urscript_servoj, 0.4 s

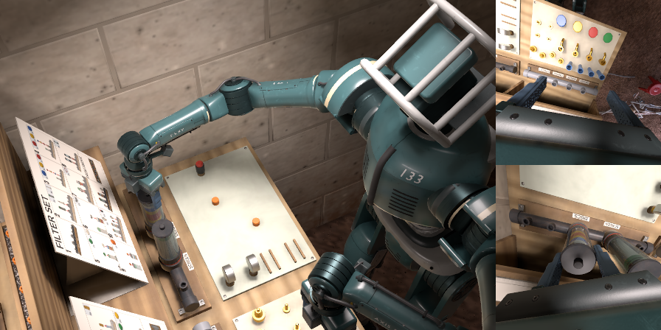R joints 61 48 -53 63 -113 93 166, 549 -419 198, 0 0 -100, -39 92 0, 55. L joints 113 50 -94 111 109 -97 62, 406 199 413, 0 0 -100, 0 100 0, 110. Torso joints 489. Base. Camera 721 586 1530, -27 -57 -78, -88 48 -5
servoj([1.0576, 0.8311, -0.9310, 1.1024, -1.9779, 1.6209, 2.8932]) # right
rq_move(127) # right
servoj([1.9649, 0.8656, -1.6369, 1.9357, 1.8937, -1.6978, 1.0826]) # left
rq_move(0) # left
set_torso([0.489])
set_base([0.000, 0.000, 0.0000])

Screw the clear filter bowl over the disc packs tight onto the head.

servoj([1.0888, 0.8505, -0.9998, 1.1094, -1.9375, 1.5943, 2.0984]) # right
rq_move(92) # right
set_base([0.000, 0.000, -0.0002])
